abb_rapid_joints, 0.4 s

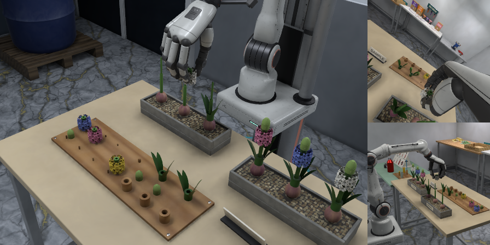R joints -14 -15 106 -24 60 -3, 545 115 250, 1 -1 -100, 100 7 1, 29, tips 21 41 176, 29 91 178, 6 91 178, -18 87 173, -40 89 155. Torso joints 339. Base. Camera 1207 818 764, -55 -60 -58, -75 66 3
MoveAbsJ [-13.8,-14.6,106.1,-24.3,60.2,-3.4], vmax, fine, tool0;
g_MoveTo 29.2;
Set_thumb [21.4,40.8,176.1];
Set_index [29.3,91.2,177.6];
Set_middle [5.9,91.3,177.7];
Set_ring [-17.7,86.7,172.8];
Set_little [-39.5,89.4,155.2];
Set_torso [339.5];
Set_base [0.0,0.0,0.0];

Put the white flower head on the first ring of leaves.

MoveAbsJ [-18.3,-19.0,106.8,-28.6,66.5,-1.3], vmax, fine, tool0;
g_MoveTo 14.5;
Set_thumb [22.0,48.8,174.3];
Set_index [29.1,87.5,176.7];
Set_middle [6.1,86.9,176.1];
Set_base [0.2,0.0,0.0];
